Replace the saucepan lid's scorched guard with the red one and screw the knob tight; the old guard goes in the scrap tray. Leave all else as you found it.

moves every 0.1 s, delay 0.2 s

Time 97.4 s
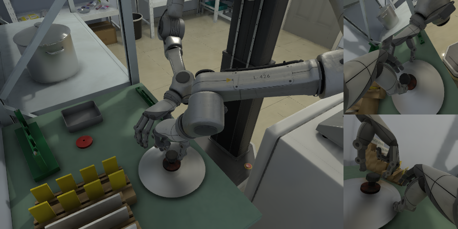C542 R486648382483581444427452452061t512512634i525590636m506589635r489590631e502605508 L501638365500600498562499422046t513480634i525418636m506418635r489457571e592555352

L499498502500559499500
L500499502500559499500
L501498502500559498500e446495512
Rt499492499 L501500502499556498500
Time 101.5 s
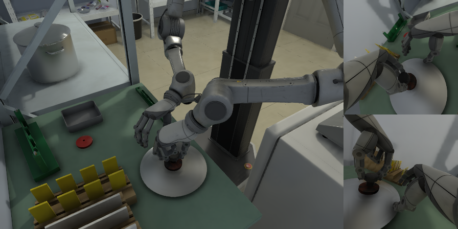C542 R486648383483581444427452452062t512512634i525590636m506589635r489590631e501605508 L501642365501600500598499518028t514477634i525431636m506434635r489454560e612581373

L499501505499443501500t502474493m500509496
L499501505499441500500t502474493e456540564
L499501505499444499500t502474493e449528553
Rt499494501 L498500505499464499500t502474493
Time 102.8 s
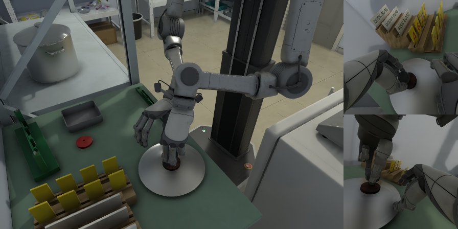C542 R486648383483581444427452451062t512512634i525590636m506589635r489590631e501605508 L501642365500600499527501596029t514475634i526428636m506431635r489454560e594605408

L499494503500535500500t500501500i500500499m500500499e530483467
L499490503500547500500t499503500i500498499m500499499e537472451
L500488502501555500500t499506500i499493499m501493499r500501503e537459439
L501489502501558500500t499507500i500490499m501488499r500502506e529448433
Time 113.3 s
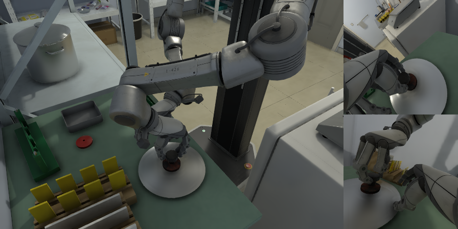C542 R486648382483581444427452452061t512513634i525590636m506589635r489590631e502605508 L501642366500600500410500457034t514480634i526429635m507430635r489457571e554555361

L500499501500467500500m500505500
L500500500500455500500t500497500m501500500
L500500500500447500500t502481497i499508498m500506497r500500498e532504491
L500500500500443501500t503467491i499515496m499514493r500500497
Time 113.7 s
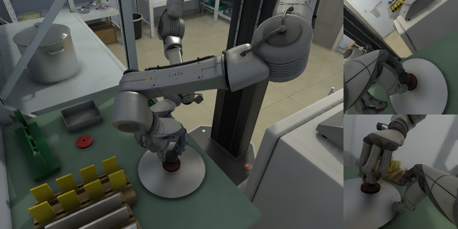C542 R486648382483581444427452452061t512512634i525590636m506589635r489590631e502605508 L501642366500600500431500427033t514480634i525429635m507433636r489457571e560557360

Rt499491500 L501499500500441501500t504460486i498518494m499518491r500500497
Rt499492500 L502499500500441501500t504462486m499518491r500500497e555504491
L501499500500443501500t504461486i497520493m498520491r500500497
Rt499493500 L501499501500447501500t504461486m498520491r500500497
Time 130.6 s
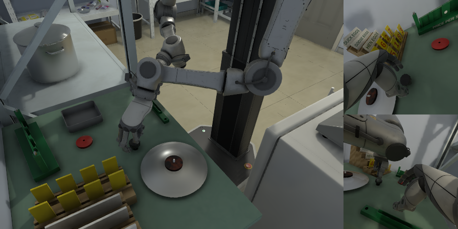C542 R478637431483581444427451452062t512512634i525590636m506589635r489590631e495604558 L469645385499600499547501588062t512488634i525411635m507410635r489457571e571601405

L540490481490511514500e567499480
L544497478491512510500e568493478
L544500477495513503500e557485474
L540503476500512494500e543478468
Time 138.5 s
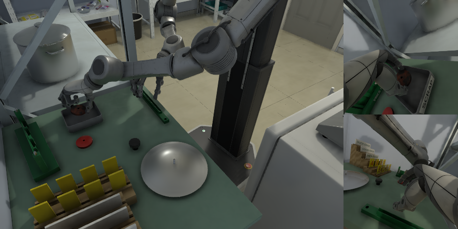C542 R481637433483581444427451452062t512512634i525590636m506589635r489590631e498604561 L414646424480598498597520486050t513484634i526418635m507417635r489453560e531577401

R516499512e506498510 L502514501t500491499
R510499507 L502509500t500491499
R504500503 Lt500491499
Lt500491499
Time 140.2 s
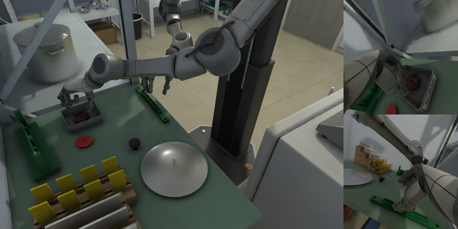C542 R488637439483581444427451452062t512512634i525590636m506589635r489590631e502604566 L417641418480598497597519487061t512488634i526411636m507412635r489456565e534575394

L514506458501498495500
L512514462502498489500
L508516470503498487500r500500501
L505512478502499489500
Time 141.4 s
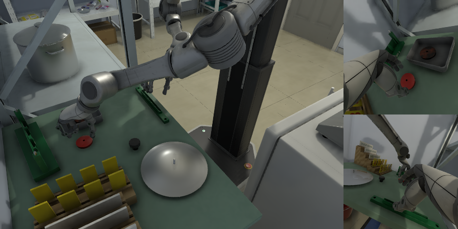C542 R488637439483581444427451452062t512512634i525590636m506589635r489590631e502604566 L424649394500600500600500492061t512488634i526411636m507411635r489457571e529562385

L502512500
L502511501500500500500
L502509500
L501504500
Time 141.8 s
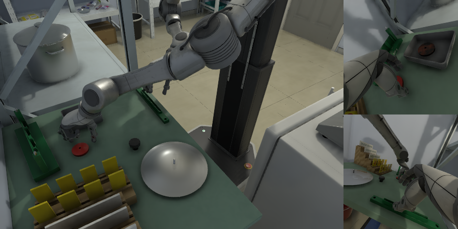C542 R488637439483581444427451452062t512512634i525590636m506589635r489590631e502604566 L424655394500600500600500492061t512488634i526411636m507411635r489457571e528565389

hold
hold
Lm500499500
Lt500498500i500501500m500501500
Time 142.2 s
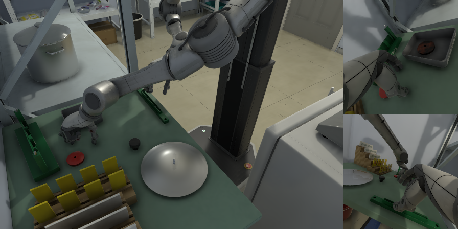C542 R488637439483581444427451452062t512512634i525590636m506589635r489590631e502604566 L424656394500600500600500492061t512488634i526411636m507411635r489457571e527565390

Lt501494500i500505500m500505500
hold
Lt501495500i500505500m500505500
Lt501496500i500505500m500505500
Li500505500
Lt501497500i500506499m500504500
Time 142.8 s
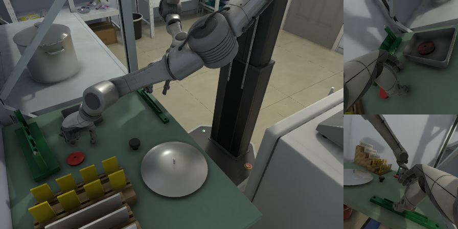C542 R488637439483581444427451452062t512512634i525590636m506589635r489590631e502604566 L423656394500600500600500492050t513482634i526414636m507417635r489457571e527565390

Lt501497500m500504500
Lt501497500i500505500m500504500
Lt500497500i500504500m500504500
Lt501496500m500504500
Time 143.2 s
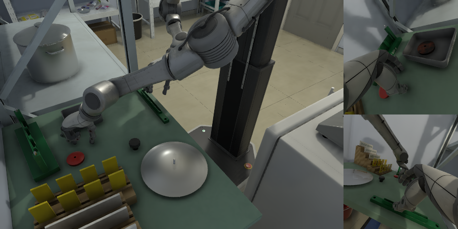C542 R488637439483581444427451452062t512512634i525590636m506589635r489590631e502604566 L424656394500600500600500492041t514479634i526421635m507423635r489457571e527565390

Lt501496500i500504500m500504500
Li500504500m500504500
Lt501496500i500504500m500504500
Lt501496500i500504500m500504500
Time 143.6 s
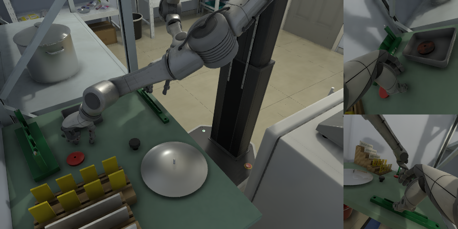C542 R488637439483581444427451452062t512512634i525590636m506589635r489590631e502604566 L424656394500600500600500492034t514476634i526425635m507428635r489457571e527565390

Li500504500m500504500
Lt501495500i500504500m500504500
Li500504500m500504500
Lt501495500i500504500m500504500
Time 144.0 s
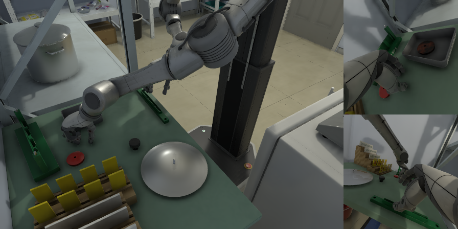C542 R488637439483581444427451452062t512512634i525590636m506589635r489590631e502604566 L424656394500600500600500492026t515474634i526430635m507433635r489457571e527565390

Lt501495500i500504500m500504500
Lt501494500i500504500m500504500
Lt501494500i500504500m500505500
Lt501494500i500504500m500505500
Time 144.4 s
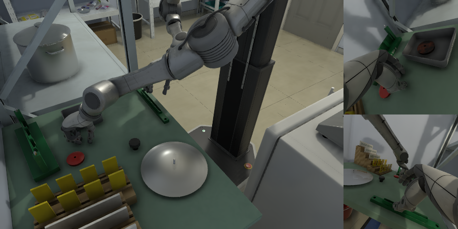C542 R488637439483581444427451452062t512512634i525590636m506589635r489590631e502604566 L424656394500600500600500492018t515471634i526435635m507438635r489457571e527565390

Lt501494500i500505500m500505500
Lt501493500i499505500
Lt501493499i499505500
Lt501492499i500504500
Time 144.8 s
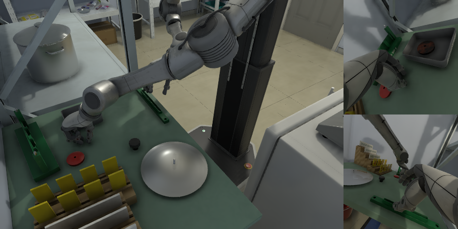C542 R488637439483581444427451452062t512512634i525590636m506589635r489590631e502604566 L424656394500600500600500492008t516466635i526440635m507444635r489457571e527565390

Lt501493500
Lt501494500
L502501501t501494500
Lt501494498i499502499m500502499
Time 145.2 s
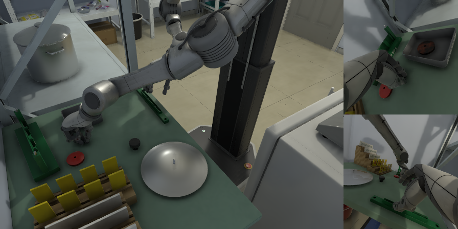C542 R488637439483581444427451452062t512512634i525590636m506589635r489590631e502604566 L424656394500600500600500492000t517460635i526445635m507445635r489457571e527565390

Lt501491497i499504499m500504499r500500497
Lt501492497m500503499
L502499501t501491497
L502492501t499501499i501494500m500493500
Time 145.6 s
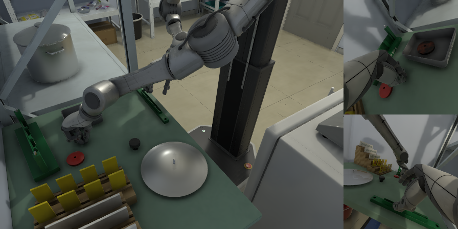C542 R488637439483581444427451452062t512512634i525590636m506589635r489590631e502604566 L424656394500600500600500492000t517456634i526446636m507447635r489457569e527565390

L501483500t496519501i501479502m501478502r500500502
L501473496500502500500t496526501i500469501m501467502r500500503
L501468491500504500500t496528500i500474500m499478500e499475479
L500467482500508500500i499485498m499485498e494466479
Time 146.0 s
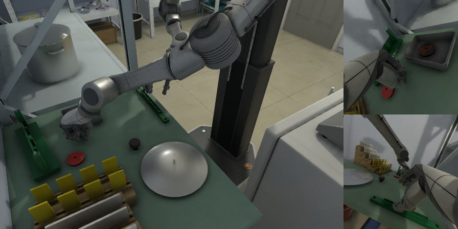C542 R488637439483581444427451452062t512512634i525590636m506589635r489590631e502604566 L424650393500600500600500491030t515471635i527426637m508425637r489457570e529563385

L498470473500512500500t499508499e489465486
L497472469501514500500e487472495
L497475470501513500500m500499500
L499480479500511500500
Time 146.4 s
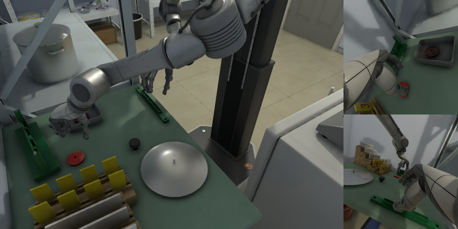C542 R488637439483581444427451452062t512512634i525590636m506589635r489590631e502604566 L422638383500600500597500476061t512488634i526411635m507410635r489457571e526550379

L501487487500508499500
L501492493
L501496498500501500500
hold
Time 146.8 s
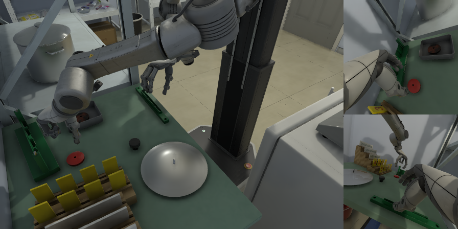C542 R488637439483581444427451452062t512512634i525590636m506589635r489590631e502604566 L421632376500600500593500464061t512488634i526411635m507410635r489457571e523547380

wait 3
L503499501
L504498501
L504498501
hold
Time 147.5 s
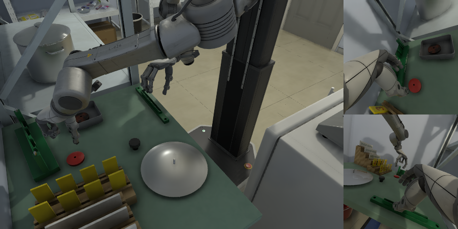C542 R488637439483581444427451452062t512512634i525590636m506589635r489590631e502604566 L421632375500600500593500464061t512488634i526411635m507410635r489457571e523547380

hold
hold
L502500501
Re498505499 L502502501e498504502
R501499500e498509499 L502506501e498508501
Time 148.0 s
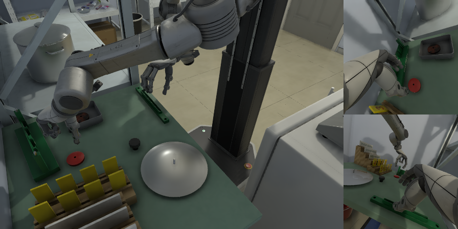C542 R488637439483581444427451452062t512512634i525590636m506589635r489590631e502604566 L422632375500600500593500464061t512488634i526411635m507410635r489457571e524547380

Re498513499 L502510501e498513502
R501498500e498515499 L502514500e498516503
Re497518499 L502517501e498519503
Re497519498 L502517501e498520502
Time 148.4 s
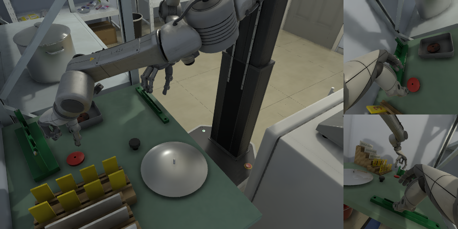C542 R488637439483581444427451452062t512512634i525590636m506589635r489590631e501609566 L422637375500600500593500464061t512488634i526411635m507410635r489457571e524552380

Re497519498 L502516501e498520502
R501499500e497518497 L502515500e498518503
Re497515497 L502513501e498516503
R501500500e498512497 L502510501e498513503
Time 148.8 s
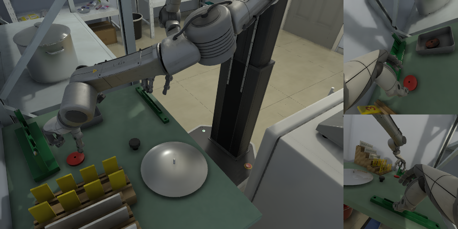C542 R488637439483581444427451452062t512512634i525590636m506589635r489590631e500616566 L422644375500600500593500464061t512488634i526411635m507410635r489457571e524559379

Re498508498 L502506501e498508503
hold
hold
L502499501
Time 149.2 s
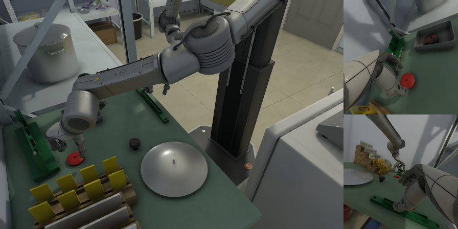C542 R488637439483581444427451452062t512512634i525590636m506589635r489590631e500620565 L422648375500600500593500464061t512488634i526411635m507410635r489457571e524563379

L501505502
L501511502
L501513502
L501512501
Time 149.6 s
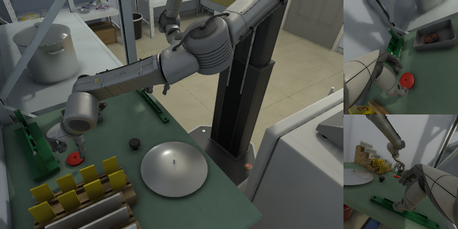C542 R488637439482581444427451452062t512512634i525590636m506589635r489590631e500620565 L422651376500600500593500464061t512488634i526411635m507410635r489457571e522564382

L501510501
L502508502
hold
L503500501
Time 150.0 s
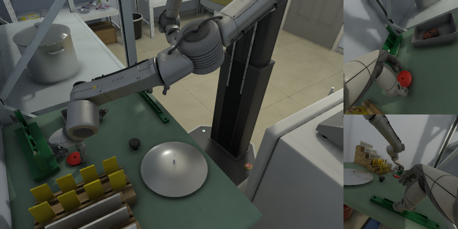C542 R488637439483581444427451452062t512512634i525590636m506589635r489590631e500620565 L421656376500600501593500464061t512488634i526411635m507410635r489457571e519568388

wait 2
Lt501496500i500504500m500503500
Lt501495500i500505500m500505500
Li500505500
Lt501495500i500505500m500504500
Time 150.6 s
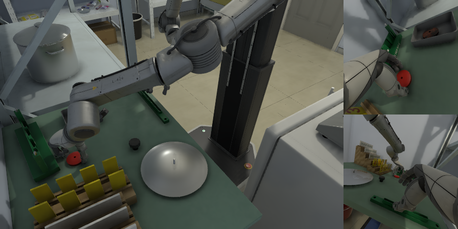C542 R488637439483581444427451452062t512512634i525590636m506589635r489590631e500620565 L421656376500600500593500464059t512487634i526412635m507411635r489457571e519568389

Li500505500m500504500
Lt501496500i500505500m500504500
Lt500501500i500505500m500499500
Lt500497500i499501500m500501500
Lt501492499i499502499m500503499r500499498
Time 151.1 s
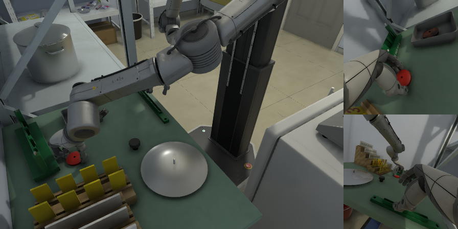C542 R488637439483581444427451452062t512512634i525590636m506589635r489590631e500620565 L421656376500600500593500464052t513485634i526418635m507417635r489457571e519568389

Lt501489499i499503500r500500497
Lt501489499i500504500m500504500r500500497
Lt500490499i500505500r500500497
Lt500491499m500505499r500500497
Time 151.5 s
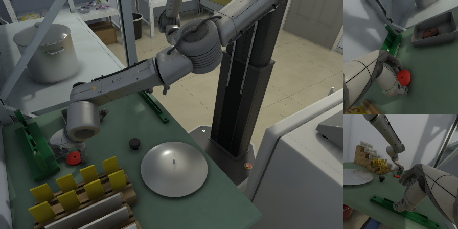C542 R488637439483581444427451452062t512512634i525590636m506589635r489590631e500620565 L421656376500600500593500464050t513484634i526418635m507417635r489456569e519568389

hold
Lt500491499m500504499r500499497
Lt500491499r500499497
L502499502t500491499r500499497
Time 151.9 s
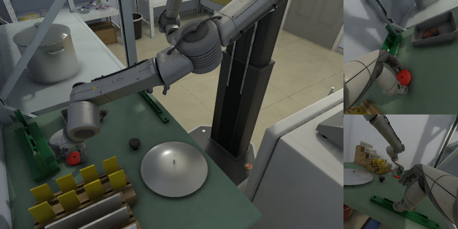C542 R488637439483581444427451452062t512512634i525590636m506589635r489590631e500620565 L421656376500600500593500464050t513484634i526418636m507417635r489456565e519568388

L503492501499500500500t500491499r500499497
L504483502499499501500t500490499
L509477502498498503500t500491499r500499499
L519480507498496506500t500491499r500499499
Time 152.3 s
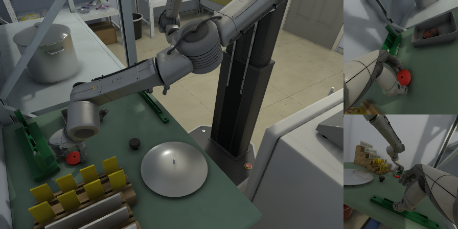C542 R488637439483581444427451452062t512512634i525590636m506589635r489590631e500620565 L421654376500600500594500465050t513484634i526418636m507417635r489455561e522566383

L527485512499495509500t500491499e546499459
L531489517499495511500t500491499e554523470
L534490520499495513500t500491499e563548484
L536490520498493514500t500491499e567559498
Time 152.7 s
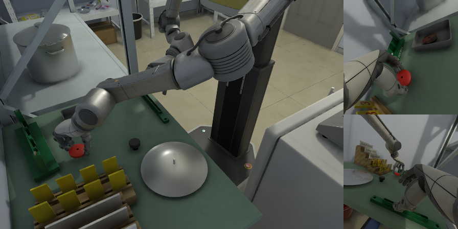C542 R488637439483581444427451452062t512512634i525590636m506589635r489590631e500620565 L428647379491599496595508470050t513484634i526418636m507417635r489454560e541566366

L540489517497491515500t500491499e568562510
L545489516497490516500t500491499
L551491513498488514500t500491499
L554494506499487511500t500491499
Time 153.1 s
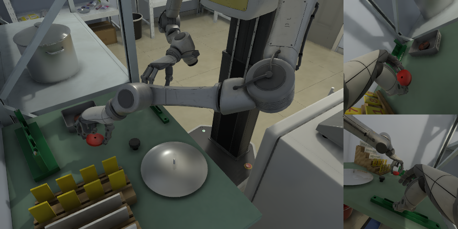C542 R488637439483581444427451452062t512512634i525590636m506589635r489590631e500620565 L443642387471595491594526480050t513484634i526418636m507417635r489454560e570591368

L554497500500487506500t500491499
L553500494502487502500t500491499
L550502488503487498500t500491499
L549504482505487494500t500491499
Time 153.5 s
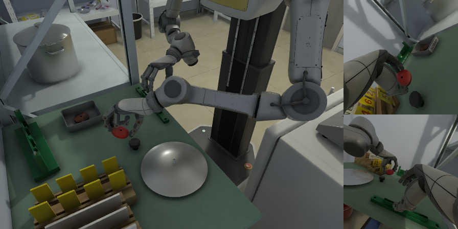C542 R488637439483581444427451452062t512512634i525590636m506589635r489590631e500620565 L465639388461591485592539496050t513484634i526418636m507417635r489454560e596605378

L546504476507487490500t500491499e531485490
L543504470509488486500t500491499
L539504467510489483500t500491499
L537504466510489482500t500491499
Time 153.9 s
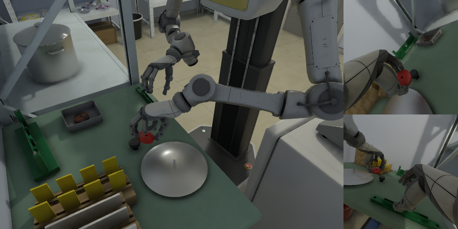C542 R488637439482581444427451452062t512512634i525590636m506589635r489590631e500620565 L488640379475596488595527519050t513484634i526418636m507417635r489454560e611600375

L531503471508491485500t500491499
L523502478506493489500t500491499
L514500487504495493500t500491499
L507499495501498496500t500491499
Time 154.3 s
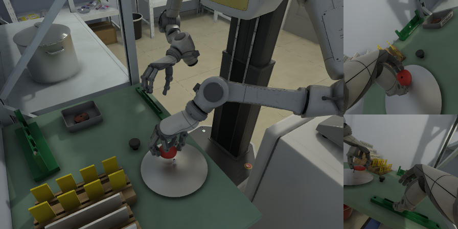C542 R488637439482581444427451452062t512512634i525590636m506589635r489590631e500620565 L500642368495600498595506532050t513484634i526418636m507417635r489454560e615589367

Lt500491499
Lt500491499
Lt500491499
Lt500491499
